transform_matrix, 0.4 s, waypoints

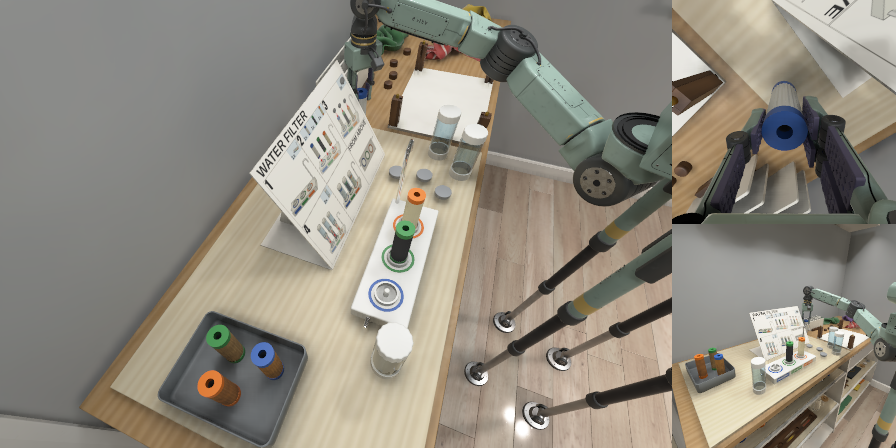R 858 54 149, 1 0 -100, 39 92 0, 36. Base. Camera 361 744 685, 39 -44 -81, -77 -64 -2
matrix: -0.919 0.394 0.013 0.858 0.394 0.919 -0.004 0.054 -0.013 0.001 -1.000 0.149; gripper: 0.036
base: 0.000 0.000 0.000

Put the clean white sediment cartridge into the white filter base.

matrix: -0.940 0.340 0.006 0.781 0.340 0.940 -0.002 0.039 -0.006 0.000 -1.000 0.203; gripper: 0.027
